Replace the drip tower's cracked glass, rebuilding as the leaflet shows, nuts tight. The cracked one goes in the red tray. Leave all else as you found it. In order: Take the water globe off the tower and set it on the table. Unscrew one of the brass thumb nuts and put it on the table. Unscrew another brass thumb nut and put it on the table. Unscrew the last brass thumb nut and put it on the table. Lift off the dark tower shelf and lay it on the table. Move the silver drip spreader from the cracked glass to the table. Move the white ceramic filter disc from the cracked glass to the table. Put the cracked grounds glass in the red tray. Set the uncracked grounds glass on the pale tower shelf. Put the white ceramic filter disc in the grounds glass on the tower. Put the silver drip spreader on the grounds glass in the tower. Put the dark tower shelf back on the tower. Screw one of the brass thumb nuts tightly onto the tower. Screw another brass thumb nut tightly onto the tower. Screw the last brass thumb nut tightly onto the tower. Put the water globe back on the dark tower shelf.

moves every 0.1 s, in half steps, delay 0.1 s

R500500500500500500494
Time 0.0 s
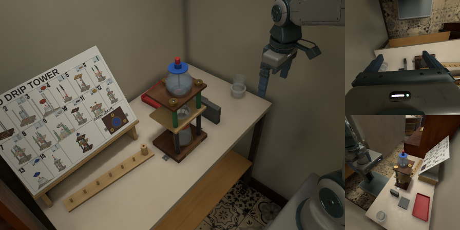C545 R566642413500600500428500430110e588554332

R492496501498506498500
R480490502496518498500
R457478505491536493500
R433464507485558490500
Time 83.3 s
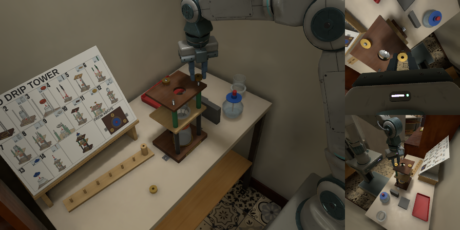C545 R510641427500600500598500518026e569564364

R430476444500554500500
R413484430500566500500
R410486427500572500500
R410498425500578500500
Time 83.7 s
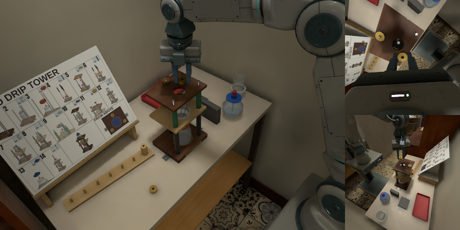C545 R496636416500600500598500479026e564564360

R410512427500584500500
R415536432500588500500
R424558439500590500500
R437582449500586500500
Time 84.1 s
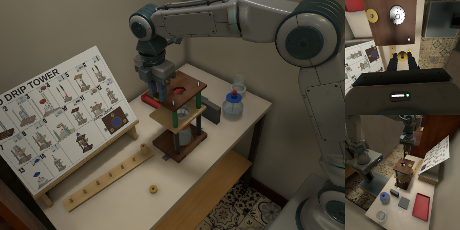C545 R478641401500600500570500428026e555566357

R446596458500582500500
R456604465500578500500
R461606469500576500500
R463608472500574502500
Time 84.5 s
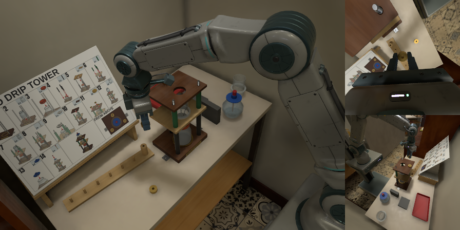C545 R467660393501600500520500402026e544571356

R465608470500574502500e439538487
R463608470500574500500
R463608470500572500500
R463610472500570500500
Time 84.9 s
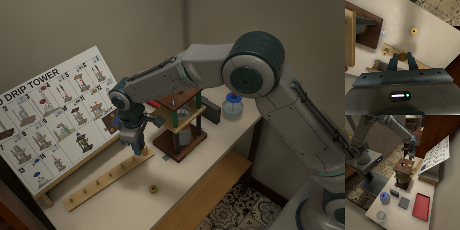C545 R460683386501600500468500405026e531579354

R467608474500566500500
R476602481500548500500
R487592489500528500500
R494572495500512502500
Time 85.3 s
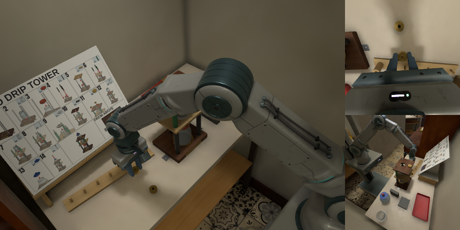C545 R455702382501600500436500423026e519591352

R498552498
R500532500
R500520500500500500500
R500510500
